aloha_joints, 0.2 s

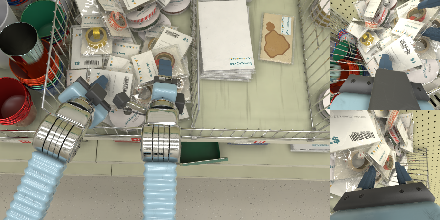R joints -60 46 -77 53 26 51 98, 696 -79 984, 84 0 -54, 54 -14 83, 56. L joints -24 32 11 46 -36 64 -26, 677 66 986, 75 -16 -64, -56 -66 -50, 0. Torso joints 249. Camera 371 -88 1733, 31 0 -95, 2 -100 0
[-0.419, 0.553, 0.187, 0.796, -0.634, 1.120, -0.451, 0.00, -1.051, 0.795, -1.337, 0.921, 0.454, 0.888, 1.704, 0.60, 0.249]

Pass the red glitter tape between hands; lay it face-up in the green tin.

[-0.419, 0.553, 0.187, 0.795, -0.634, 1.120, -0.452, 0.00, -1.055, 0.795, -1.338, 0.926, 0.453, 0.885, 1.704, 0.60, 0.249]
